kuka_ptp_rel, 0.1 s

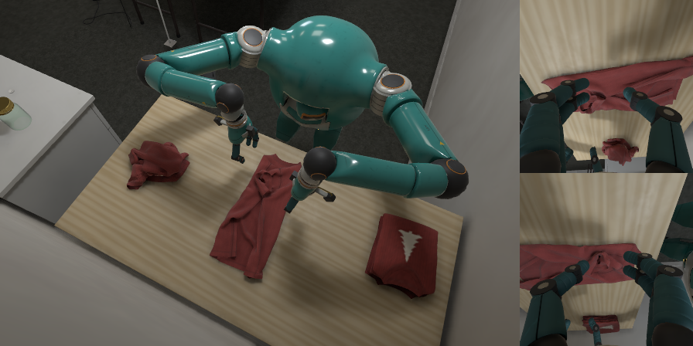R joints 112 67 -53 125 107 -94 -93, 398 -100 136, -1 17 -99, -100 0 1, 49, tips 0 -33 146, 12 32 147, -12 32 147. L joints 124 65 -70 108 -74 90 66, 481 100 139, 2 -12 -99, 99 -12 3, 49, tips 0 33 146, 12 -32 147, -12 -32 147. Torso joints 334. Base. Camera 818 139 950, -41 -18 -90, -43 90 1

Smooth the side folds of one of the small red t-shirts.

R: PTP_REL {A1 0.22, A2 -0.22, A3 -0.17, A4 -0.03, A5 -0.07, A6 -0.34, A7 0.21}
R: GRIP(49.6)
L: PTP_REL {A1 -0.12, A2 0.65, A3 0.21, A4 1.21, A5 0.51, A6 -0.47, A7 2.24}
L: GRIP(48.9)
